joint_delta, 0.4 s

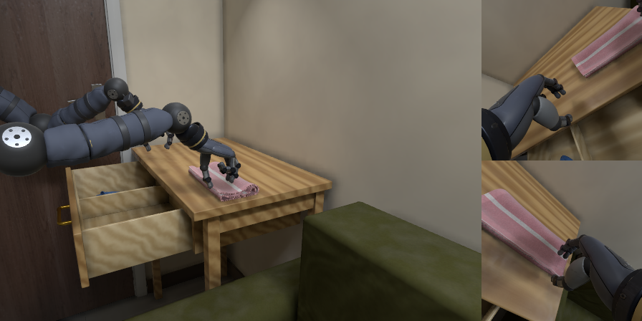R joints 56 17 -38 54 33 -55 11, 763 -194 850, 10 2 -99, 98 15 10, 46, tips 15 16 124, 24 77 125, 6 78 125, -10 40 66, -21 39 60. L joints 45 12 -34 87 12 -85 34, 656 111 889, 4 0 -100, -100 -3 -4, 46, tips 15 -16 124, 24 -77 125, 6 -77 125, -10 -40 66, -21 -39 59. Torso joints 671. Base. Camera 469 -963 1144, 40 87 -28, 91 -42 0

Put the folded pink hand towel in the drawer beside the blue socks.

R496496499489499512497501t500500500i500499499m500500500r500500500l500500500 L630401435217529673470500t500500500m500500500r500500500l499500499 T501 B500500500
